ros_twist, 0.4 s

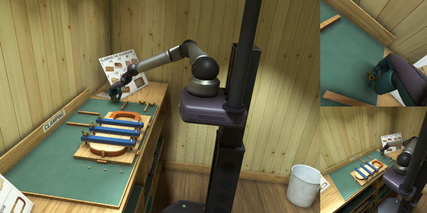R 576 -327 38, 0 0 -100, 99 -11 0, 4, tips 15 34 124, 16 60 125, 6 45 63, -10 42 56, -22 42 51. Base. Camera 125 1067 647, 11 -91 -41, -99 -14 5

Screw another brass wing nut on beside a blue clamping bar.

twist: {linear: {x: -0.071, y: 0.164, z: 0.048}, angular: {x: 0.00, y: 0.00, z: -0.21}}
gripper: {position: 0.000}
thumb: {thumb_x: 0.000, thumb_y: 0.007, thumb_z: -0.003}
index: {index_x: 0.001, index_y: -0.007, index_z: -0.004}
middle: {middle_x: 0.000, middle_y: 0.000, middle_z: 0.000}
ring: {ring_x: 0.000, ring_y: 0.000, ring_z: 0.000}
little: {little_x: 0.000, little_y: 0.000, little_z: 0.000}
cmd_vel: {linear: {x: 0.000, y: 0.000}, angular: {z: 0.000}}
